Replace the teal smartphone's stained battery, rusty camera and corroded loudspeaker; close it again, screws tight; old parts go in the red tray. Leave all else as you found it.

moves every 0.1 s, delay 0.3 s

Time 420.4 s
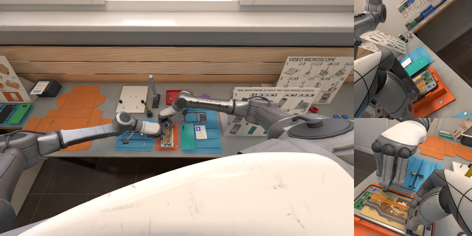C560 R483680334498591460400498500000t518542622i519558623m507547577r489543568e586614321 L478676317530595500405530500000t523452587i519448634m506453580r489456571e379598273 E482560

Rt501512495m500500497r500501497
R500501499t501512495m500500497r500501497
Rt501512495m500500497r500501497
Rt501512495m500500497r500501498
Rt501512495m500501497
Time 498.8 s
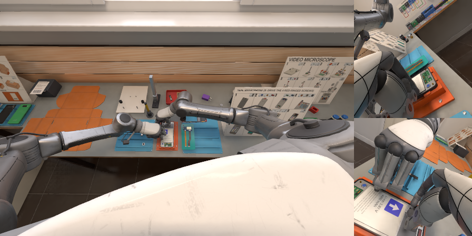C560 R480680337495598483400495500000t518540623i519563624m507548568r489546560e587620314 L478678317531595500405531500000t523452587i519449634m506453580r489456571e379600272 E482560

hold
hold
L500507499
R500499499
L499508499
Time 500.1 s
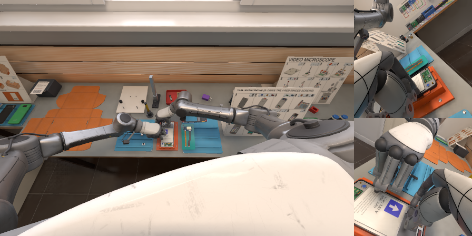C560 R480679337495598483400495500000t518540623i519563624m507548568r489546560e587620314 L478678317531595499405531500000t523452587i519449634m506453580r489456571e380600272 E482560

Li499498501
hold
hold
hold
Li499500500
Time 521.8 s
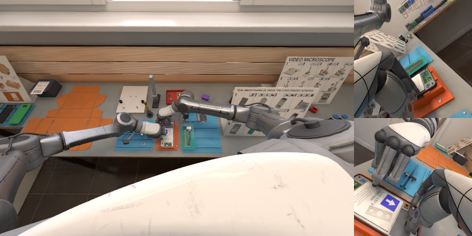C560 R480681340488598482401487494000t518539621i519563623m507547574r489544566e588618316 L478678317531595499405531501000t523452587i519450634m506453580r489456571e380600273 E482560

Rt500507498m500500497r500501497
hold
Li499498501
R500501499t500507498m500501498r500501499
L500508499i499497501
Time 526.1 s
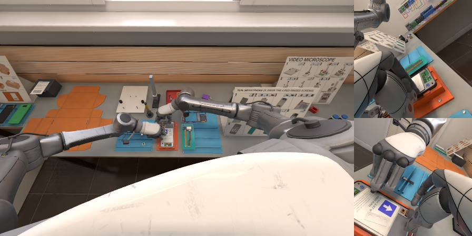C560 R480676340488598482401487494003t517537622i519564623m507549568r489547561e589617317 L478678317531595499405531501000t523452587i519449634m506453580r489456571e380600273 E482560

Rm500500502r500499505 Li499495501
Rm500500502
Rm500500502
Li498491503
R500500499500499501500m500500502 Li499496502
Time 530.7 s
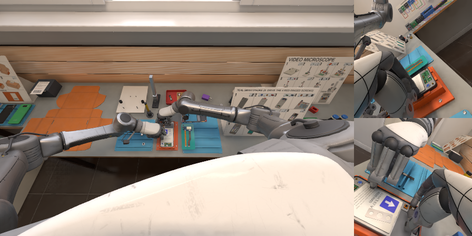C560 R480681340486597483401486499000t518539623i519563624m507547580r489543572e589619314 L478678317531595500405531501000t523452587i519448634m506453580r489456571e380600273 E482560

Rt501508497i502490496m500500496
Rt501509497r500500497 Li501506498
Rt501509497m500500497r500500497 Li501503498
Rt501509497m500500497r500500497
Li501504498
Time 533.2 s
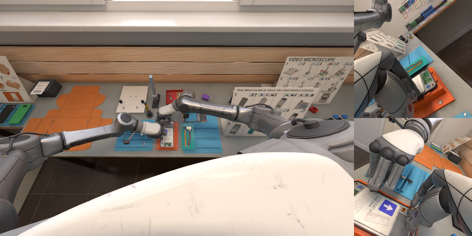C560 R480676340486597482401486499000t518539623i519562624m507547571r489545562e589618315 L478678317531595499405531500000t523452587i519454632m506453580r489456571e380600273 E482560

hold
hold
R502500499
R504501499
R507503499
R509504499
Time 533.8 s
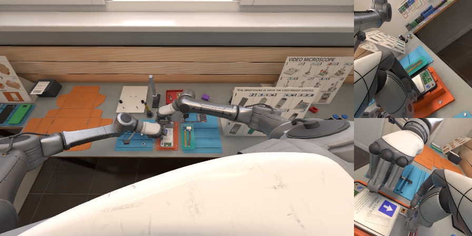C560 R480676340486597482401486499000t518539623i519562624m507547571r489545562e590618315 L478678317531595499405531500000t523452587i519454632m506453580r489456571e380600273 E482560

R511505498501500500500
R511505498501500501500
R509505498
R507505499
R504504499
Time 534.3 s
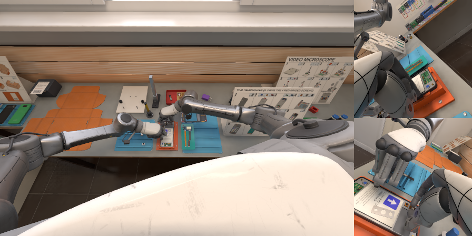C560 R484678339486598483401486499000t518539623i519562624m507547571r489545562e594617313 L478678317531595499405531500000t523452587i520454632m506453580r489456571e380600273 E482560

R501503499
hold
hold
hold
hold
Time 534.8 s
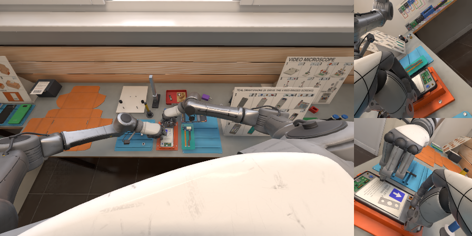C560 R487681339485597483401485499000t518539623i519562624m507547571r489545562e595617312 L478678317531595499405531500000t523452587i520454632m506453580r489456571e380600273 E482560

hold
R499500500
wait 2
R500500500
hold
Rt501503498i501497498r500500501
Rt500501500i500499500r500500501
Rt500499500i500501500r500500499
Rr500500499
Rt500498500i500501500 Li501505498
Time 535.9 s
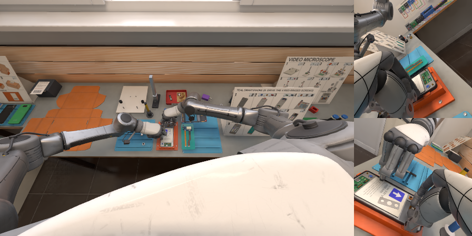C560 R487681339486598483401485499000t518539622i519563624m507548571r489545563e595617312 L478678317531595499405531500000t523452587i520454632m506453580r489456571e380600273 E482560

Ri500502500
Rt499496500i499503500
Rt499496501 Li500503498
Rt499495501 Li500502499
Li500503499
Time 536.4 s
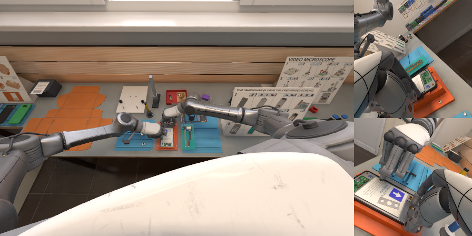C560 R487681339486598483401485499002t518538622i519564624m507548571r489545562e595617312 L478678317531595499405531500000t523452587i520454632m506453580r489456571e380600273 E482560

hold
Li500502499
hold
Rt499497501 Li500501499
hold
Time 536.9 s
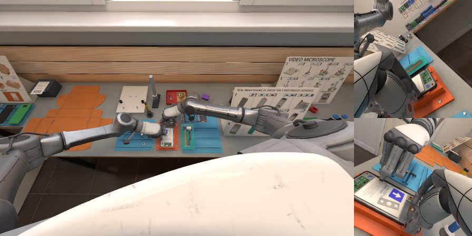C560 R487680339486598483401485499006t517535623i518566624m507548571r489545562e595617312 L478678317531595499405531501000t522453587i519453633m506453580r489456571e380600273 E482560

Rt499495501i500501500 L498507500i500502499
Rt499492500i500504500m500499504r500499504 L497505500i500503499
Ri500504499m500500506r500499506 L496502500
R501500500499500500500t499492499i500502499m500500506r500499506 L492496500i500504498
R501499500497500499500t499494500m500500505r500499505 L485490500
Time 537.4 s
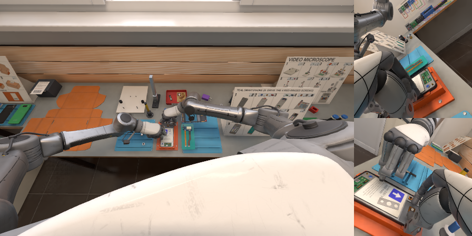C560 R486680339486598483401485499008t517534623i518568624m507547572r489545563e595617312 L478678317531595499405531501000t523452587i519452633m506453580r489456571e380600273 E482560

R501497499494500497500 L476484498i499500500
R500495499491500496500m500500502r500500502 L466481495i499497502
R499492500489501496500t500501501 L457480493i499496502
R499492500489501496500t501504500 L451481491i499496501
R499494500492500496500t501505500 L447482490
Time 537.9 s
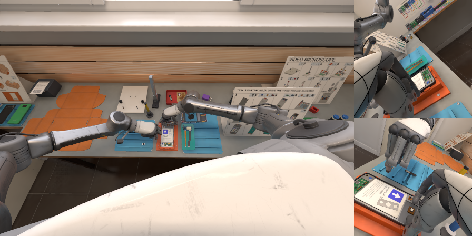C560 R487679339490596475401489500016t516526622i518570624m507547579r489543571e593616314 L468672316530595500405530500000t523452587i519453633m506453580r489456571e372594268 E482560

R500496500494500497500 L446482489
L445482489
L445482489
R500499499 L445482489
L445482489
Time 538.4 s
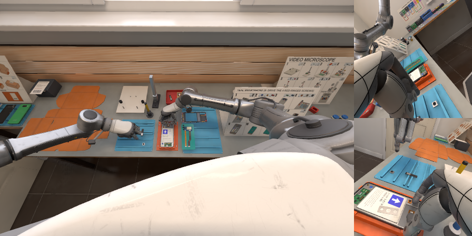C560 R487677339494593463400495502011t517531622i518570624m507547580r489544571e591613319 L441663311530595500405530500000t522453587i519451634m506453580r489456571e359582253 E482560

L445483489500499500500
R501500499 L446483489
L451484490
L458486492
L470490494
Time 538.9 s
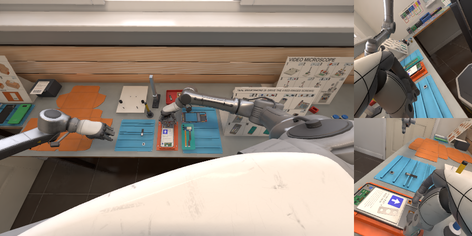C560 R487677339494593463400495502011t517531622i518570624m507547580r489544571e591613319 L415654306531595501405531500000t522453587i519451633m506453580r489456571e352573241 E482560

L482494496
L492497498
hold
hold
hold
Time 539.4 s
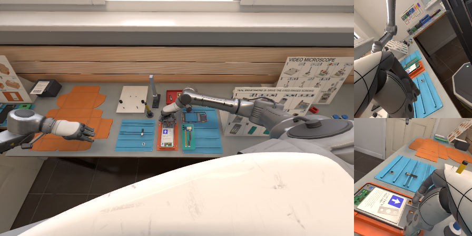C560 R487677339495593463400495502011t517531622i518570624m507547580r489544571e591613319 L398649303531595501405531500000t522453587i519451633m506453580r489456571e349566234 E482560

R501499499
hold
R502499499 L502499499
hold
R502499499 L502499499
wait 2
R501501500t500501500i500499500
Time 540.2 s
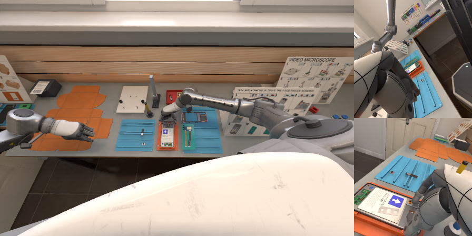C560 R487677339495593463400495502011t517531622i518570624m507547580r489544571e591613319 L398649303531595501405531500000t522453587i519451633m506453580r489456571e349566234 E482560

R501503500
R500505500t501508498i501492497m500500499r500500499
R500506499t500501500i500499500m500500501r500500501
R501506500t500502500i500498500m500500501r500500501
R501506500t500510497i501491497m500500498r500500498
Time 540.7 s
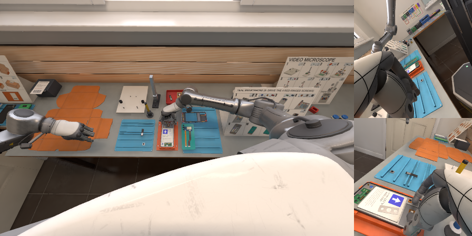C560 R487678339495593463400495502007t517534622i518568623m507547579r489544571e591614319 L398649303531595501405531500000t522453587i519451633m506453580r489456571e349566234 E482560

Rt500500501i500500501m499500500r500500499
R500501499m500500501r500500501
Rr500500501
Rr500500501
Rt500499500
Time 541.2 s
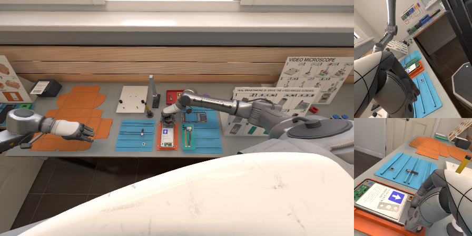C560 R487680339495593463400495502002t518538622i519565623m507547580r489544571e590615318 L398649303531595501405531500000t522453587i519451633m506453580r489456571e349566234 E482560

hold
hold
R501500499
hold
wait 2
R501500500
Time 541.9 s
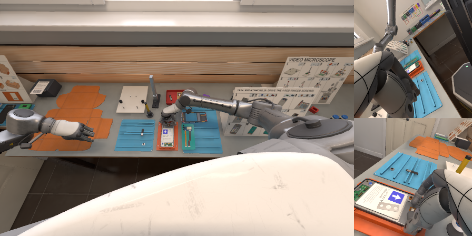C560 R487681339495593463400495502006t517535622i519567624m507547580r489544572e590615318 L398649303531595501405531500000t522453587i519451633m506453580r489456571e349566234 E482560

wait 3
R501500499
hold
R501501499
hold
hold
Rt500503500i500496500
Rt501505500i501495500
Ri501495500
Rt501504500i501495500
Rt500501500i500498499
Rt500504498i500496497m500500498r500500498
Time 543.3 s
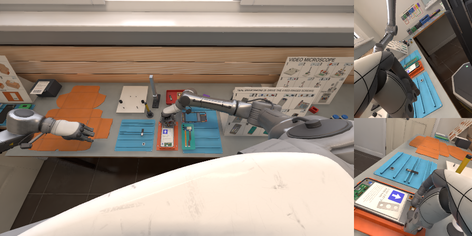C560 R487681339495593463400495502001t518538622i519563624m507547580r489544572e589615318 L398649303531595501405531500000t522453587i519451633m506453580r489456571e349566234 E482560

R502501499t500505498i500496497m500500496r500500497
Rt501506498i501494497r500500497
Rm500500496r500500497
Rt500507498i501492497m500500497r500500497
R501501499t501508498m500500497r500500497
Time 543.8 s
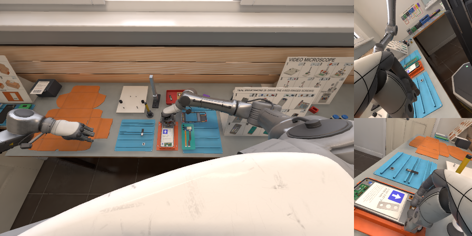C560 R487681339495593463400495502000t518538622i519562624m507547578r489544570e589615318 L398649303531595501405531500000t522453587i519451633m506453580r489456571e349566234 E482560

Rm500500497r500500497
hold
Rt501508497m500500497r500501497
hold
Rt501508497m500500497r500501498
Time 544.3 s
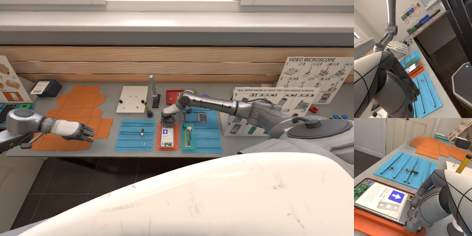C560 R487681339495593463400495502000t518539622i519562624m507547573r489544565e589615318 L398649303531595501405531500000t522453587i519451633m506453580r489456571e349566234 E482560

hold
R501500499t501508497m500501498r500501498
hold
R501499500
R502498500
R501495499t500507498m500501500r500501500
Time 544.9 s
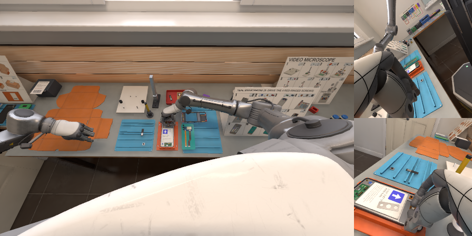C560 R487681339495593463400495502000t518539622i519562624m507548568r489545561e589615318 L398649303531595501405531500000t522453587i519451633m506453580r489456571e349566234 E482560

R501492499t500504499i501495498
R501491499t500503499i501496498m500500502r500500502
R501492499t500503499m500499503r500499503
R501493499t500503499
R501495500t500503499m500500502r500499502
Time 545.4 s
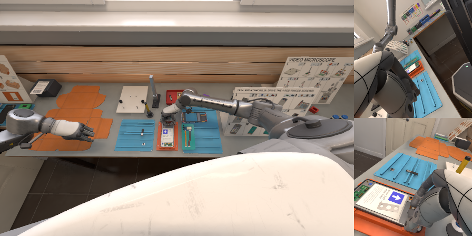C560 R487679339495593463400495502000t518539622i519562624m507549568r489546560e590614319 L398649303531595501405531500000t522453587i519451633m506453580r489456571e349566234 E482560

R501497500
hold
R501499499
hold
hold
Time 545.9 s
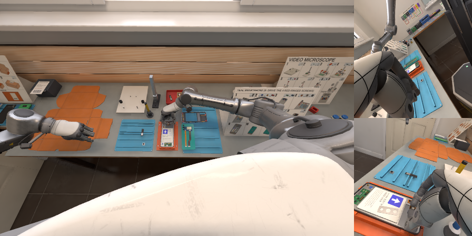C560 R487677339495593463400495502000t518539622i519562624m507548571r489545564e591613319 L398649303531595501405531500000t522453587i519451633m506453580r489456571e349566234 E482560

R501497499
R501495500
R502491502500502500500
R503489506500505500500
R504488512500510500500
R505487519500515500500
R507489526501521500500
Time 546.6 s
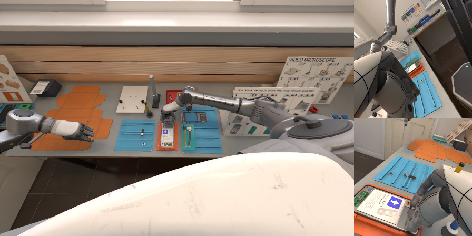C560 R488674340494593463400495506000t518539622i519562624m507548571r489545564e592612319 L398649303531595501405531500000t522453587i519451633m506453580r489456571e349566234 E482560

R509492531501524500500t500504499i501495498
R509493533501526500500t500505498i501494497
R509494534501527500500t500505498m500500499r500501499
R508497533502527500500t500506498i501493497m500500498r500501498
R507499533502527499500t500507498i501492496m500500497
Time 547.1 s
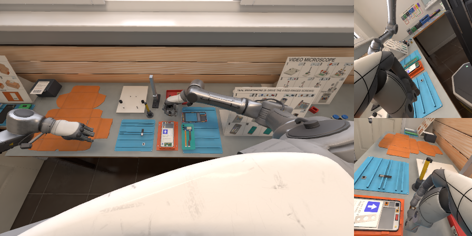C560 R490668355481593468409496541000t518539622i519562624m507548571r489545564e597613315 L398649303531595501405531500000t522453587i519451633m506453580r489456571e349566234 E482560

R507502533502527499500t500508498i501491496r500501498
R507505533502527499500t500508497
R506507533502526499500t500508497m500501499
R505507533502525499500t500507497i502491495
R504508532502521499500t500507497r500500499
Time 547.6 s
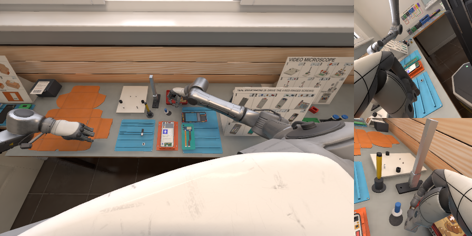C560 R493668371471594480435496576000t518539622i519562624m507548569r489546561e595620308 L398649303531595501405531500000t522453587i519451633m506453580r489456571e349566234 E482560

R504510530502517499500t500507497
R503511526502511500500t500507497
R502510521501507500500t500507498
R501507514t500507498
R500504508t500507498
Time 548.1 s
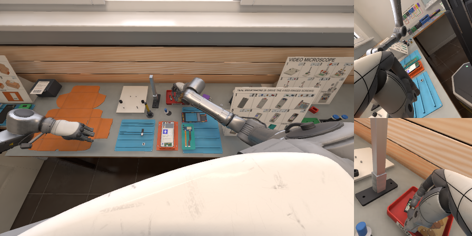C560 R495673390466594494468495594000t518539622i519562624m507549568r489547560e580630303 L398649303531595501405531500000t522453587i519451633m506453580r489456571e349566234 E482560

R501502503t500506498i501493496
Rt500504499i501495498
Rt500503499i501496498m500499502r500499502
Rt500503499m500499503r500499503
R501500500t499503499
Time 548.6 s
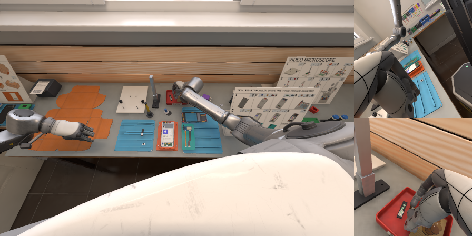C560 R495676394466594495470494595000t518539622i519562624m507549568r489547560e577629305 L398649303531595501405531500000t522453587i519451633m506453580r489456571e349566234 E482560

R501502500t499503499m500500502r500499502
R501504499
R501507499
R501510499500501499500
R501513499
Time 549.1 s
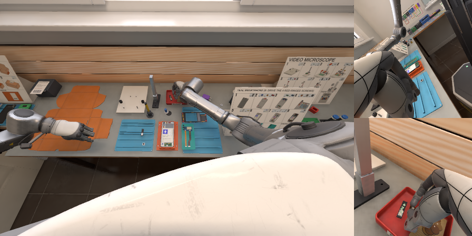C560 R495677395466594495470494595000t518539622i519562624m507548571r489545564e577630305 L398649303531595501405531500000t522453587i519451633m506453580r489456571e349566234 E482560

R501515499
R502513499
R501509499
R501506500
R501503500
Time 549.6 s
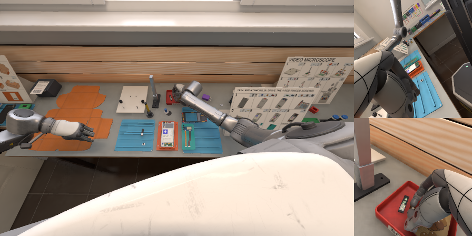C560 R495683395467594495471495596000t518539622i519562624m507548571r489545564e575631304 L398649303531595501405531500000t522453587i519451633m506453580r489456571e349566234 E482560

hold
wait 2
R501500499
R501501499
hold
R501500499
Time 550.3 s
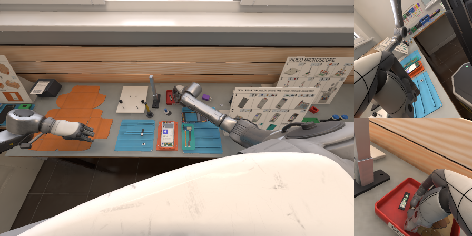C560 R495685395467594495471495596000t518539622i519562624m507548571r489545564e574631303 L398649303531595501405531500000t522453587i519451633m506453580r489456571e349566234 E482560

R501500499
R501501499
hold
Rt500504499i500495498
Rt500505498i500495497
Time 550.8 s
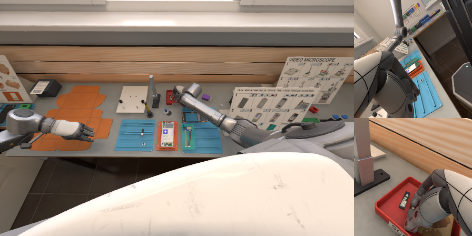C560 R495686395467594496471494596000t518539622i519562624m507548571r489545564e574631303 L398649303531595501405531500000t522453587i519451633m506453580r489456571e349566234 E482560

Rt500506498i501494497m500500499r500501499
Rt500504499i501495498
Rt500501500i500498500
Rt500499500i499500500m500500501r500499501
Ri500501500m500500501
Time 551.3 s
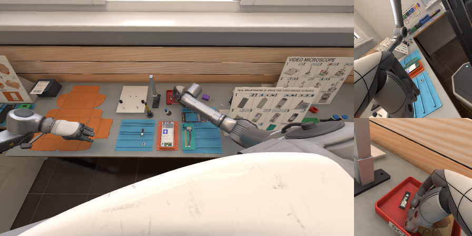C560 R495686395467594496471494596000t518539622i519562624m507548571r489546563e574631303 L398649303531595501405531500000t522453587i519451633m506453580r489456571e349566234 E482560

Rt500499500i500502500
Rt500499500
Rt499496500i499504500
Rt499494500i499504500
Rt499493500
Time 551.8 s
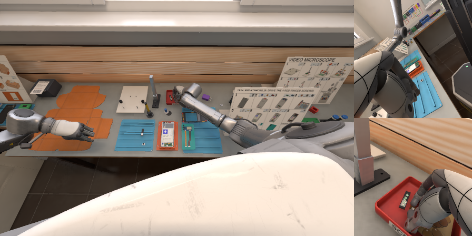C560 R495686395467594495471495596002t518538622i519563624m507548571r489545564e574631303 L398649303531595501405531500000t522453587i519451633m506453580r489456571e349566234 E482560

hold
Rt499496501i500501500
hold
hold
Rt500500501m499499509r500499508
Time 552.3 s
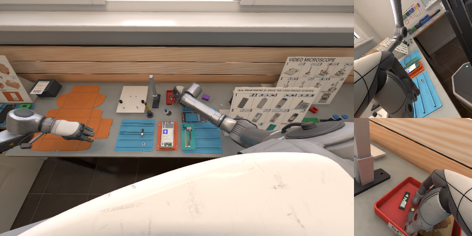C560 R495686395467594495471495596009t517532622i518568624m507548571r489545564e574631303 L398649303531595501405531500000t522453587i519451633m506453580r489456571e349566234 E482560

Rt500502500i501497499m499499508r500499507
Rt500505499i501494498m500500503r500500503
Rt500501501i500501500m500500502r500500502
Ri499503501r500500501
Rm500500502
R501499500t499496501i499503500
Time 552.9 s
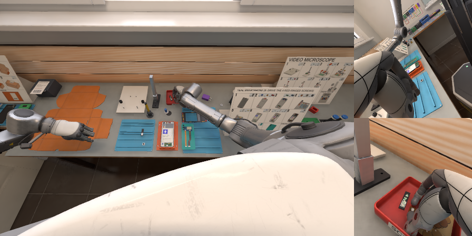C560 R495686395467594495471495596004t517535621i519564623m507547578r489544570e574631303 L398649303531595501405531500000t522453587i519451633m506453580r489456571e349566234 E482560

R501498500t499495501 L502497500
R501496499 L502496500
R501493499t499496500 L502495499
R501488499t500499500 L502496499499501500500
R501482499t500501499 L502496499
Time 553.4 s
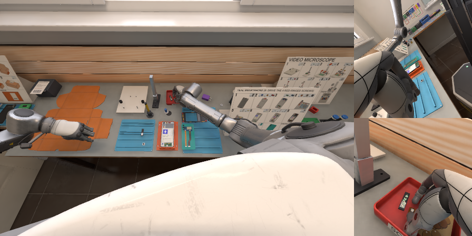C560 R495685395467594495471495596011t516531623i518570624m507547580r489544571e574631303 L398648303531595501405531500000t522453587i519451633m506453580r489456571e349566234 E482560

R500477496500498500500 L502497499
R499475491500495500500
R496475480500490501500 L501498500
R494479468499484501500
R492483457499478501500
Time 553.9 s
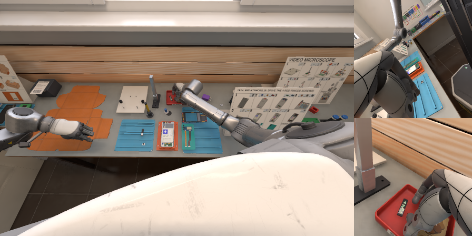C560 R495676393468594495468494595011t517531622i518570624m507547580r489544571e578630304 L399647303531595499405531500000t522453587i519451633m506453580r489456571e349565234 E482560

R490486450498474501500
R487489446498473501500
R484491445498473501500
R480495447498474501500
R475499449498476501500 L501499499
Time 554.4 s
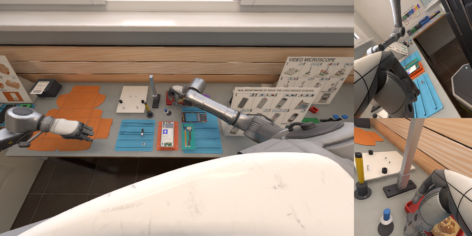C560 R491668373471594484439495579011t517531622i518570624m507547580r489544571e588626305 L399647303531595499405531500000t522453587i519451633m506453580r489456571e349565234 E482560

R470503451498478501500
R466506452498480501500
R465508453498482501500
R464509453498482501500
R464508454499482501500
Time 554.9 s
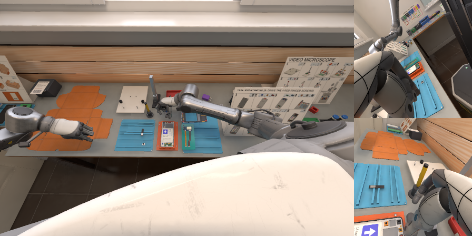C560 R476668344480594471410495544011t517531622i518570624m507547580r489544571e589622310 L399647303531595499405531500000t522453587i519451633m506453580r489456571e349565234 E482560

R464508454499482501500
R467509457499483501500
R472512463499486501500
R480514472499489500500
R487515483500493500500
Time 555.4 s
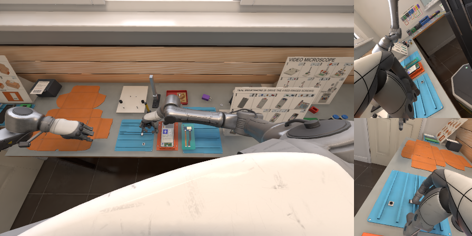C560 R458674320490593464401495514011t517531622i518570624m507547580r489544571e573625313 L399647303531595499405531500000t522453587i519451633m506453580r489456571e349565234 E482560

R494513491500497501500
R499510496500499501500
R501506498
hold
hold
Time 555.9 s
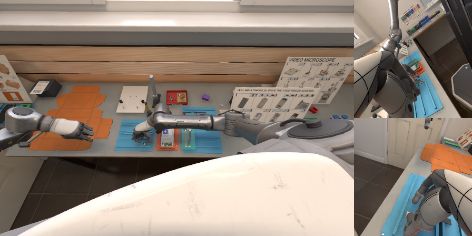C560 R452680311494592462400495502011t517531622i518570624m507547580r489544571e566627313 L399647303531595499405531500000t522453587i519451633m506453580r489456571e349565234 E482560

R501499500
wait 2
R501501500t500501500i500498500
R501503499i500499500
R501505499t500507498i501493497m500500499r500500499
R502506499t500501500i500499500m500500501r500500501
